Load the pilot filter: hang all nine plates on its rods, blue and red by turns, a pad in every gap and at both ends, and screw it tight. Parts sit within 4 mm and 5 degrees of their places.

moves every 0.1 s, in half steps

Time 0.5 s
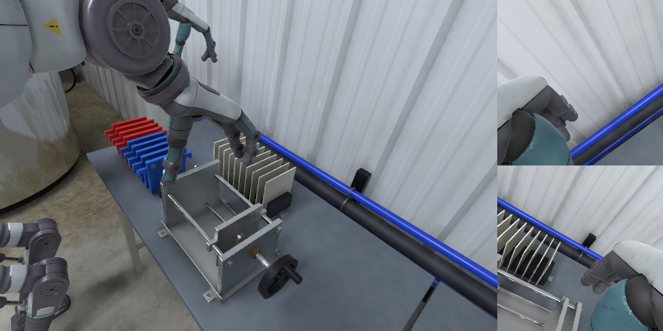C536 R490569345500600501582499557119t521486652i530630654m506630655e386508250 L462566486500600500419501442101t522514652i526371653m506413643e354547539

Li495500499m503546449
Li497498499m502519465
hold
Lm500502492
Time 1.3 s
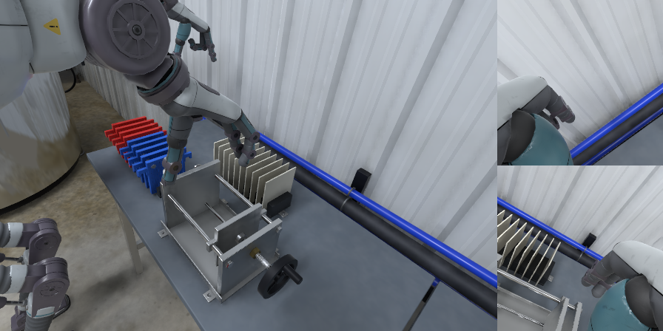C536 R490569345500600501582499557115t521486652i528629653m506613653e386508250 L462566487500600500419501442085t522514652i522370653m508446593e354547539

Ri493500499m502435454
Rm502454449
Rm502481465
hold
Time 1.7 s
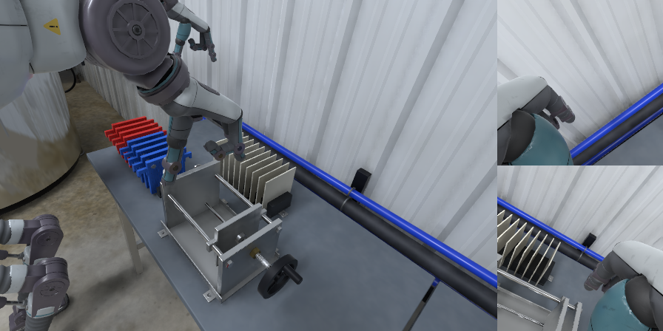C536 R490569345500600501582499557084t521486652i522626654m508555600e386508250 L462566487500600500419501442085t522514652i522370653m508446593e354547539

Rm500498492
Rm500500494
Rm500500496 B500499500
B500497500
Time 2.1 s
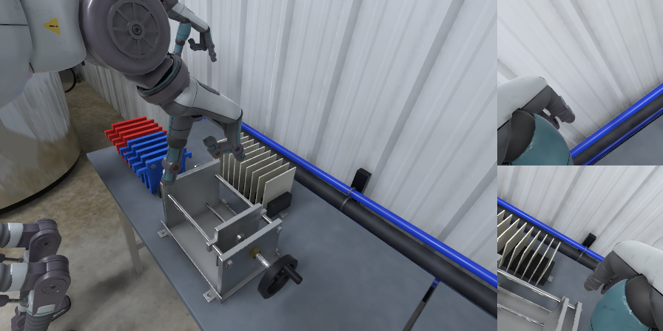C536 R490569345500600501582499557084t521486652i522626654m508554593e386508250 L462566486501600500419501442085t522514652i522370653m508446593e354547539

B499494501
B499491501
B498488502
B498485502
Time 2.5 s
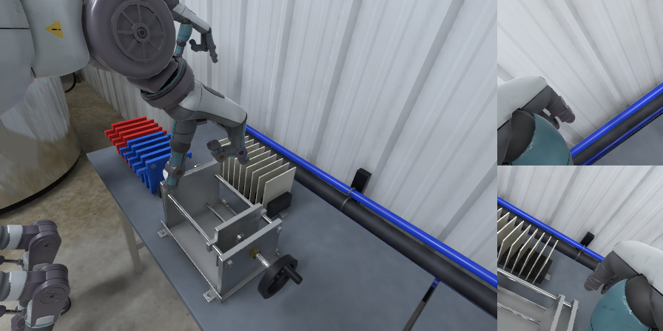C536 R492569342500600501582499558084t521486652i522626654m508554593e389508247 L464566483500600500419501441085t522514652i522370653m508446593e355547536

B498482502
B497480502
B497478503
B497475504
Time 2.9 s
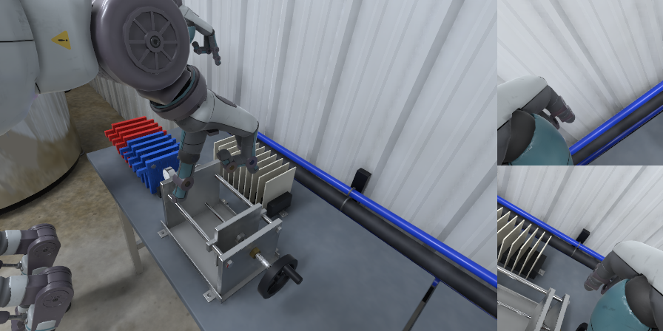C536 R497569335500600501581499558084t521486652i522626654m508554593e394508240 L467566476501600500419501441085t522514652i522370653m508446593e358547529

B496472504
B496470504
B496469504
B496467504
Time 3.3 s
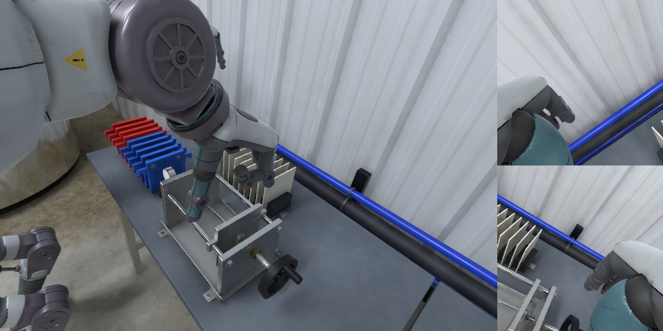C536 R504569325500600501580499559084t521486652i522626654m508554593e401508230 L472566467500600500420501440085t522514652i522370653m508446593e362547518

B495465505
B495464505
B495463505
B495462505
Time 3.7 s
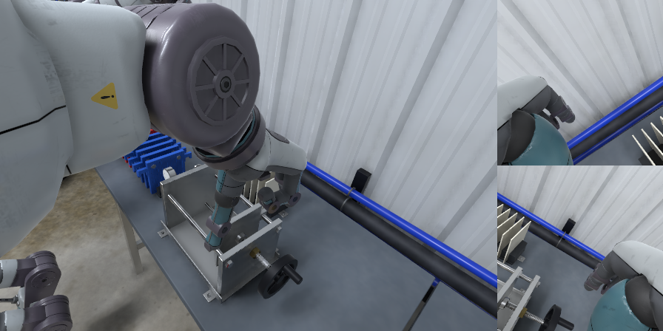C536 R512569314500600501580499561084t521486652i522626654m508554593e411508217 L478565455501600500421501439085t522514652i522370653m508446593e367547505

B495461505
B495460505
B495460505
B495460505
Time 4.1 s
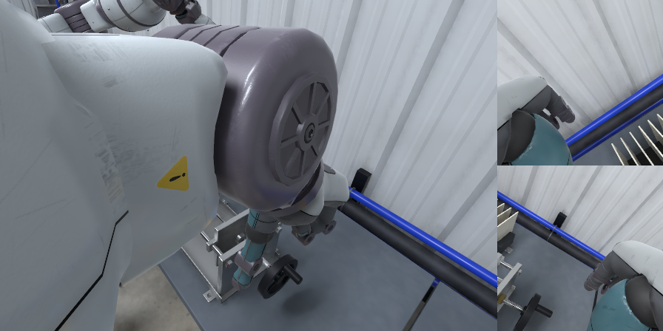C536 R521569302500600501579499562084t521486652i522626654m508554593e421508204 L486566442500600500422501437085t522514652i522370653m508446593e374547491

B495460505
B495461505
B495462505
B495462505
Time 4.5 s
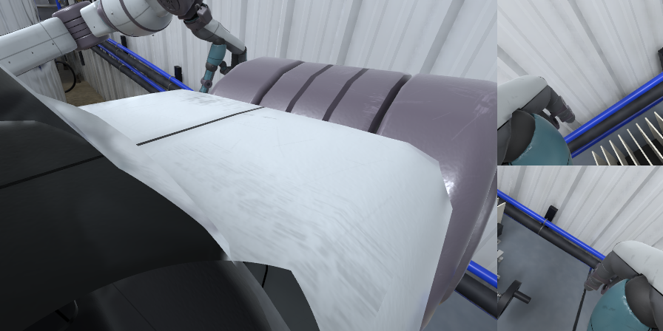C536 R530569290500600501578499563084t521486652i522626654m508554593e432508190 L493566430500600500423501436085t522514652i522370653m508446593e380547477

B495463505
B495465505
B496466505
B496468504
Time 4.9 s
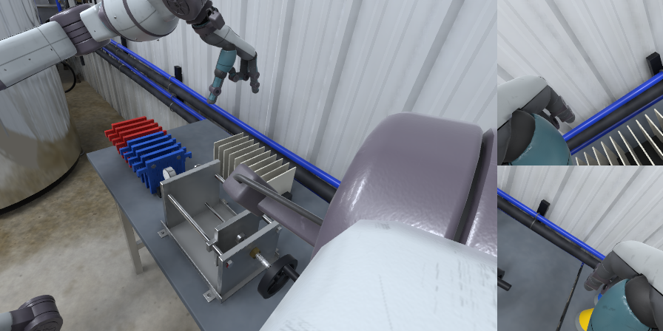C536 R539569280500600501577499564084t521486652i522626654m508554593e442508178 L499565419500600500424501435085t522514652i522370653m508446593e386547464

B496470504
B496472504
B497474503
B497476503
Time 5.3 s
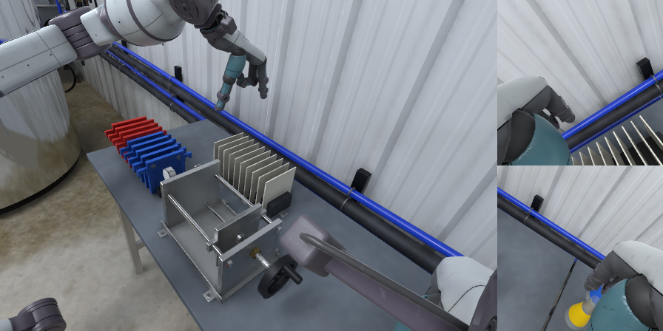C536 R545569272500600501576499565084t521486652i522626654m508554593e450508169 L504565410500600500425501434085t522514652i522370653m508446593e391547454

B497478503
B497481503
B498484502
B498487501
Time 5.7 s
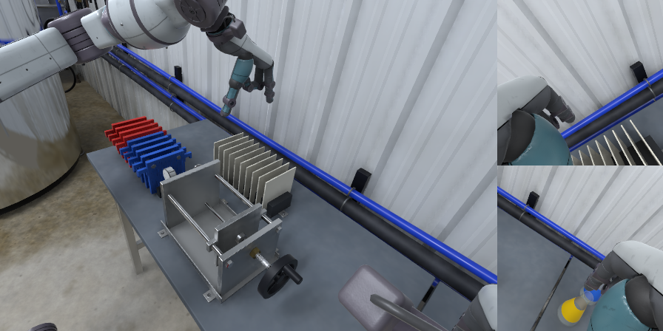C536 R550569266500600501576499565084t521486652i522626654m508554593e456508162 L508565405500600500425501434085t522514652i522370653m508446593e394547447

B499490501
B499493501
B499496501
hold
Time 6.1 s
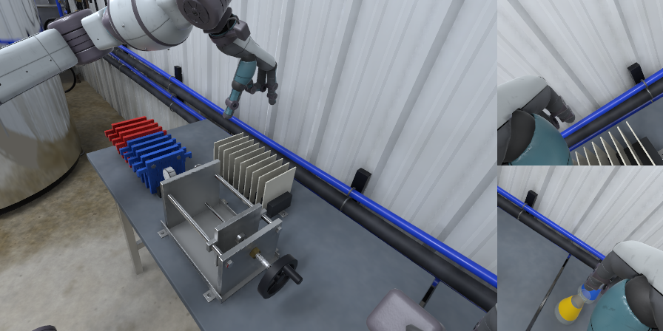C536 R551569265500600501575499566084t521486652i522626654m508554593e458508160 L509566403500600500425501434085t522514652i522370653m508446593e396547444

hold
hold
hold
hold
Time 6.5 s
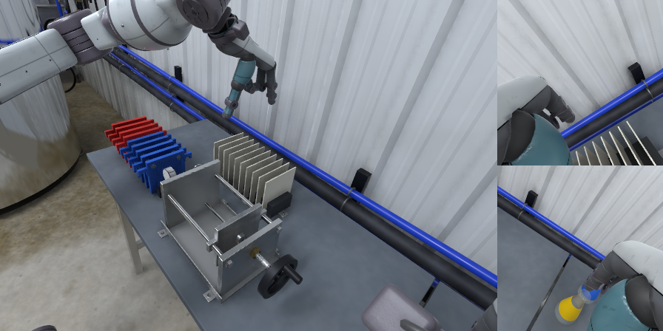C536 R551569265500600501575499566084t521486652i522626654m508554593e458508160 L509566403500600500425501434085t522514652i522370653m508446593e395547444

hold
hold
R491512518506494501500t500501500i499499500 L492504501500506500500t500499500i500501500
R482526538512488502500t500504501i499495500 L486510502500512500500t500496501i500504501
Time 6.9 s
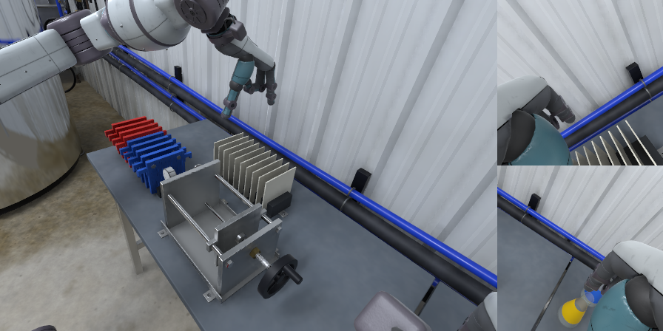C536 R550570266500600502574498567083t521487652i522624654m508554593e459509159 L508566403500600500424501435085t522513652i522371653m508446593e395548444

R471540556521484503500t500507501i500493500 L479516506500518500500t500493501i500507501
R461546569527480504500t500509501i500494499 L473520507500522500500t500491501i500509501
R451548581531476503500t500510501i500494499 L465522508498526498500t500490501i500509501
R446546586535476504500t500510500i500493499 L463524510498530498500t499490500i499509500
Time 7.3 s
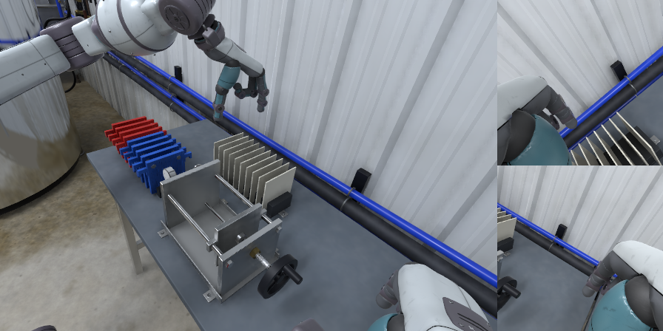C536 R541581284496597523562484577065t522498654i521613655m508554593e466523155 L501570404501600500413501450067t522502654i522383655m508446593e386553448

R444540587537480504500t500511500i500491500 L461526511500532500500t499490500i499510500
R445532584539482504500t500511500i500490500 L461526509500532500500t500490500i500511500e440530518
R447524584539482502500t500510500i500490500 L461526511498530500500t500490500i500511500e438526517
R448518586541484501500t500510500i500489500 L461526511498530500500t500490500i500511500
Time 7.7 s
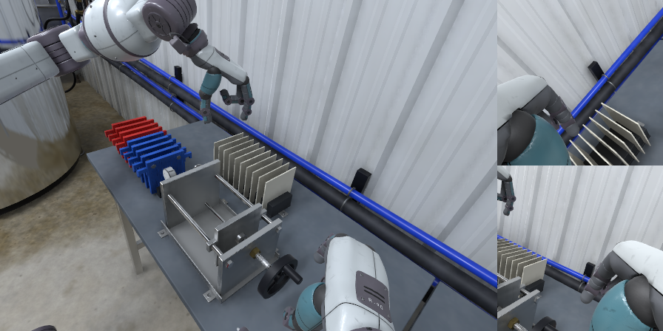C536 R529587303489587549552463577045t522512653i521600655m508554593e474538153 L493576407501600501404501472047t521489653i521397654m508446593e373559452

R451512592541482501500t500510500i501489500 L463528510498530500500t500490500i500510500
R454506599539480502500t500510500i501489500 L463528510498530500500t500491500i500510500
R459500606534478498500t500509500i501489500 L463526510498532498500t500491500i501510500
R464496614530474495500t500510500i501489500 L461526509498532498500t500491500i501511500
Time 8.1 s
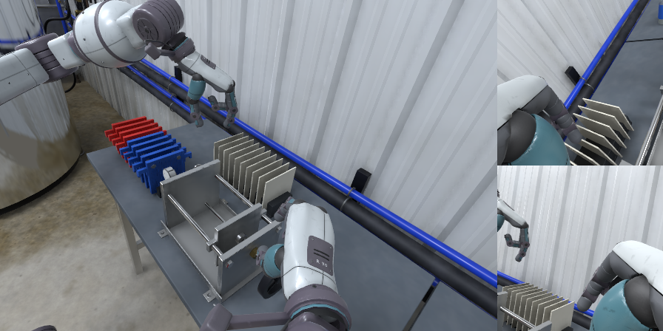C536 R519587326481571568540443572026t522524654i523586655m508554593e490557159 L485582408502600500400502496029t521477654i522410655m508446593e362566454

R469490617523470492500t500510500i501489500 L461526511498530500500t500490500i501511501
R475486618518468489500t500510500i501495500 L463528510500530500500t500490500i501511501e450520502
R478488619512466486500t500511500i501495500 L463528510500530500500t500489500i500505500e455516499
R478486621507464483500t500501500i500498500 L461526509498532500500t500496499i500504499e457520499
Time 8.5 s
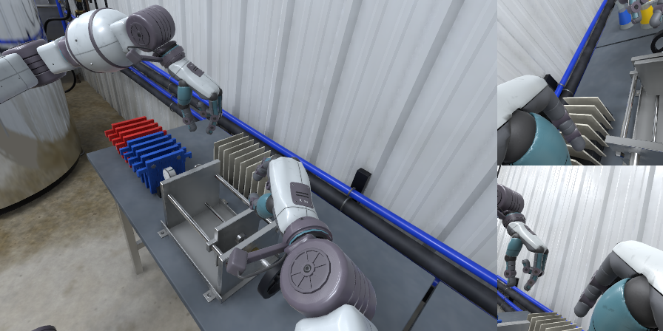C536 R514584349471565570520433571011t522535654i524578655m508554593e513574180 L478587410502600500401502515013t521466654i523421656m508446593e351571455

R478488623501464482500t500503499i500493499m500500498e592550647 L461528511498532500500t500496499i500502499e459522499
R481490625497466480500t500502500i500498500m500501500e583532652 L463528510498530500500t500499499i500504499
R481492625494468477500t500505500m500500501e570518663 L463526510498530500500t501495499i501507499m500500497
R480498623490468477500t500502500m500500501e558506665 L461528509498530500500t500500501i500499500m500500501
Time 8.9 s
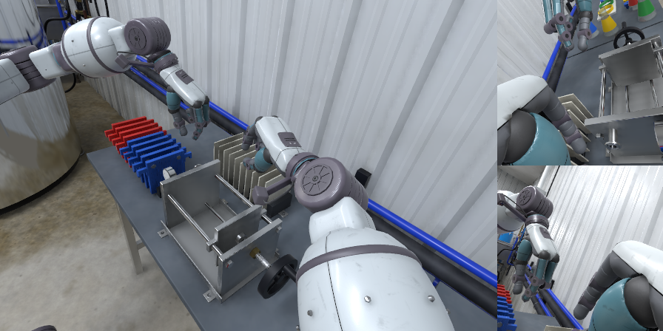C536 R509582379463573558486434574005t522539653i524575655m508555593e532582214 L468594412502600499409502541005t522461652i524426654m508446591e342576455

R478502623486472478500t500504499i500496499m500500499 L461526509500532500500t500501500i500499500m500500501
R478508623482476477500t500502500i500501500m500499500 L461528511500532500500t500500501i500496501
R478512623480480475500i500501500m500500501e521458663 L463526510498530500500
R478518621478482475500m500500501 L463528508498528500500
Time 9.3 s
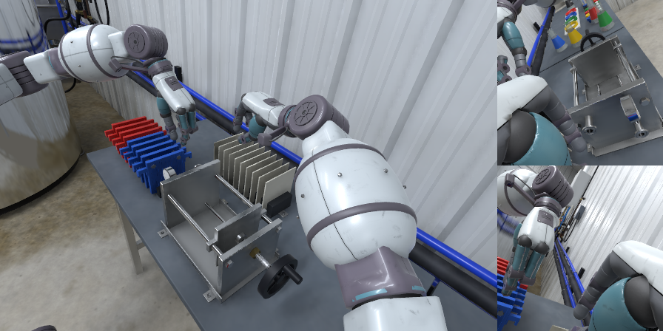C536 R505585402466584542464447577003t522541653i524574655m508554593e539578251 L461599414502600499419503559007t522462653i524423655m508446593e336580454

R476526620475486474500 L463526508500524500500
R475534618473492474500e484444655 L463526508500518500500
R477540615474496476500e472442647 L467524508
R478546611476500476500e463448638 L473518507
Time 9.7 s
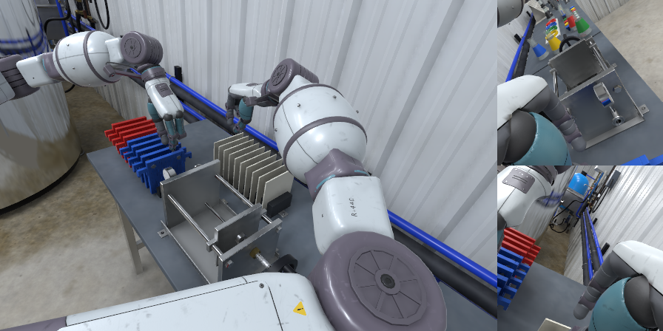C536 R499594430480596520449473582003t522541653i524575655m508554593e536568285 L453605416502600498428503569007t522461653i524422655m508446593e329582453

R479550603478504477500e456458625 L483512505500500502500
R482550588482506479500e456468609 L490510502
R487544567487506484500e463478579 L496504501
R492534548494506489500
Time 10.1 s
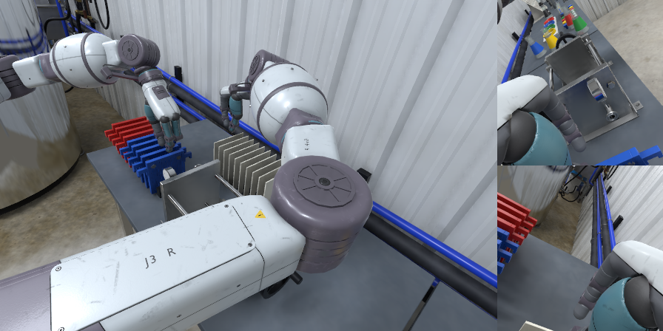C536 R496603445492599507448490585003t522541653i524575655m508554593e527561309 L451607417501600498428502569007t522461653i524422655m508446593e327582452

R498518525499506492500
hold
hold
hold
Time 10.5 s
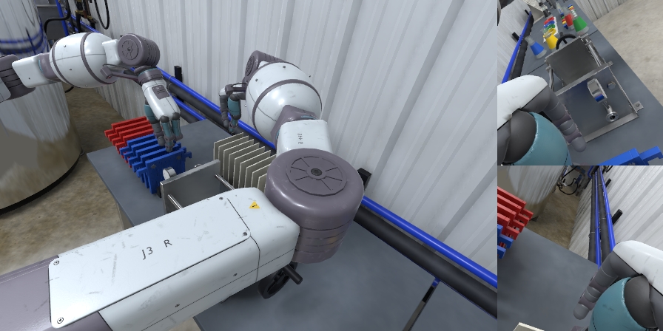C536 R496605448496600507450492586003t522541653i524575655m508554593e525560313 L451606417502600498428502569007t522461653i524422655m508446593e327582452

R501522496500500502500
R501542494501500504500
R501544494
R502532498
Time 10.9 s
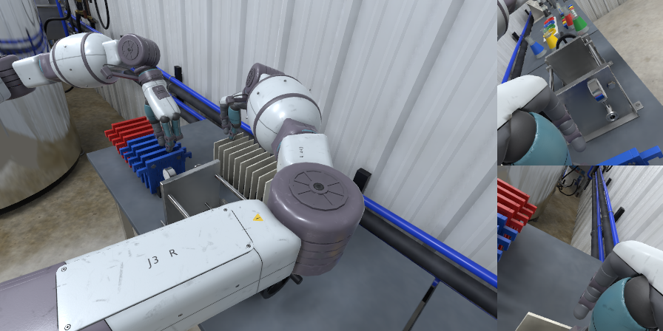C536 R496612448494600507450491586003t522541653i524575655m508554593e526565311 L451607417502600498428502569007t522461653i524422655m508446593e327582452

R498520500
R498516500t500502500i500499500e500500500
R500510498t499506500i500496500e501496496
R502506498
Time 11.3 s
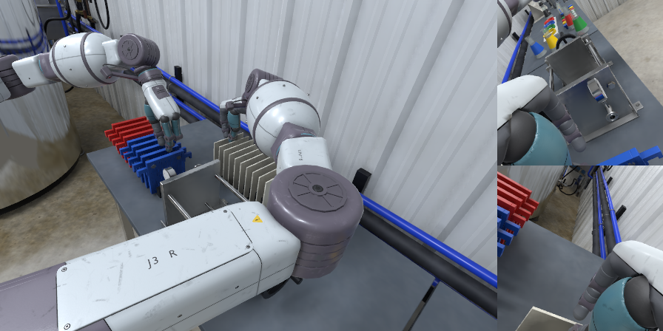C536 R496615447494600507450491586000t521545653i524572655m508554593e526566311 L451606417502600498428502569007t522461653i524422655m508446593e327582452

R502502498t500505500i501496500
Rt500505500i500496500
Rt500505500i500496500
R502500500t500501500i500499500
